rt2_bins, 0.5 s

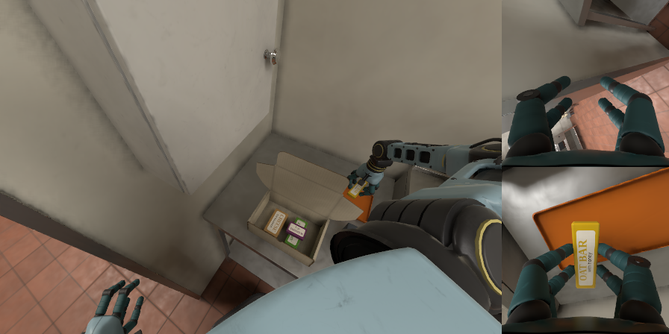R 251 -647 94, 0 0 -100, 98 20 0, 29, tips 19 -22 130, 19 23 131, -19 23 131, -19 -22 131. L 331 198 157, 72 -38 -58, -51 26 -82, 40, tips 19 28 131, 19 -28 131, -19 -28 131, -19 28 131. Base. Head -31 50. Camera 114 -44 754, 54 -33 -77, -52 -85 0

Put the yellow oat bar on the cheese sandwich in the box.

0 129 129 129 128 128 128 222 128 128 128 128 128 128 128 128 128 128 128 128 129 129 127 128 128 128 163 128 128 128 128 128 128 128 128 128 128 128 128 119 126 119 128 128
